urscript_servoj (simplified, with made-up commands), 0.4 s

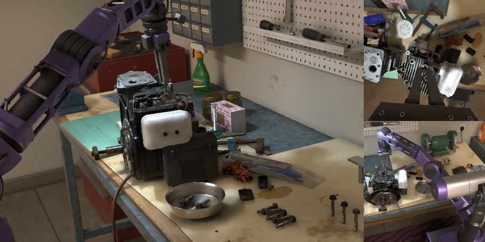R joints -27 55 33 28 -27 92 -142, 585 392 278, 12 9 -99, 6 -100 -8, 12. Torso joints 117. Camera 34 -1009 663, 37 87 -32, 91 -41 -7
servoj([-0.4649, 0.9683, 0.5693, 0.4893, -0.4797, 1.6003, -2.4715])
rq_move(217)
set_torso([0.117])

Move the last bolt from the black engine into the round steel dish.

servoj([-0.4219, 0.8682, 0.5620, 0.6219, -0.4362, 1.4964, -2.2284])
rq_move(255)
